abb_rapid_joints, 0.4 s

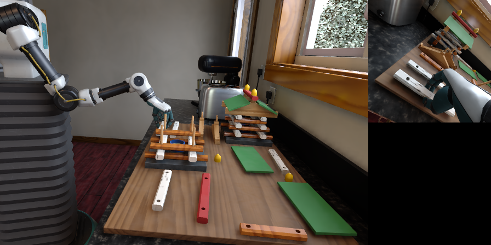R joints 23 -3 86 -16 -73 20, 567 -248 37, 2 -1 -100, 94 -34 2, 19, tips 15 30 124, 24 64 125, 6 63 125, -9 40 61, -21 40 55. Torso joints 460. Base. Camera 329 -1282 366, 30 91 -28, 95 -29 6
MoveAbsJ [23.1,-3.0,86.3,-16.0,-73.2,19.6], vmax, fine, tool0;
g_MoveTo 18.6;
Set_thumb [14.9,29.9,124.0];
Set_index [23.5,63.6,125.1];
Set_middle [6.1,63.4,125.0];
Set_ring [-9.5,39.8,61.5];
Set_little [-20.8,40.0,54.8];
Set_torso [460.2];
Set_base [0.0,0.0,0.0];

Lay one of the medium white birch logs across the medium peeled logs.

MoveAbsJ [28.1,-0.1,92.6,-12.5,-84.2,16.8], vmax, fine, tool0;
g_MoveTo 3.8;
Set_thumb [17.2,51.9,116.3];
Set_index [21.8,53.5,121.7];
Set_middle [5.5,53.5,120.5];
Set_ring [-9.4,39.7,58.2];
Set_little [-21.0,40.7,52.1];
